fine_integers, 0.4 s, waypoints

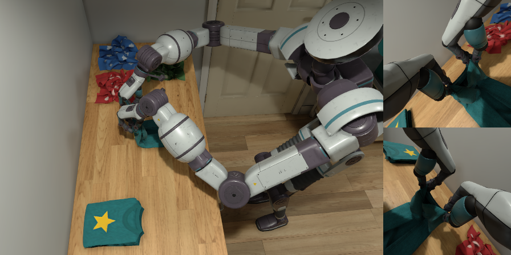R 819 -244 947, 0 0 -100, 91 41 0, 0, tips 20 45 153, 30 62 155, 5 60 153. L 831 -127 945, 1 0 -100, -90 44 -1, 0, tips 21 -43 153, 31 -61 154, 7 -59 153. Base. Camera 801 720 2019, -17 -59 -79, -98 20 5
81873,-24366,94651,17108,26298,-33,0,2048,4493,15304,3038,6244,15488,465,6040,15277,83058,-12749,94483,-16654,26594,-115,0,2062,-4315,15292,3065,-6077,15435,655,-5929,15325,0,0,0

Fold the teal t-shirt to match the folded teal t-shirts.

78689,-24271,96643,17116,26353,-73,0,2603,8064,13728,2772,3787,14333,711,5298,14883,79825,-12647,96409,-16661,26640,-37,0,2555,-7779,13874,2775,-3735,14346,698,-5023,14824,0,-1,0
